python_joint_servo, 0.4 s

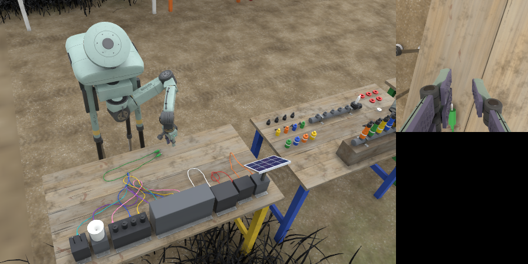R joints -102 109 77 126 -108 -99 -132, 501 242 911, -11 16 -98, 96 28 -6, 26. Torso joints 599. Base. Camera 1779 -294 2399, -62 34 -71, 42 90 7
arm.servo_j([-1.775, 1.910, 1.336, 2.205, -1.886, -1.722, -2.310])
arm.gripper.move(0.026)
torso.move(0.599)
base.move(0.000, 0.000, 0.000)

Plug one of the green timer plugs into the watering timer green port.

base.move(0.004, -0.056, 0.000)
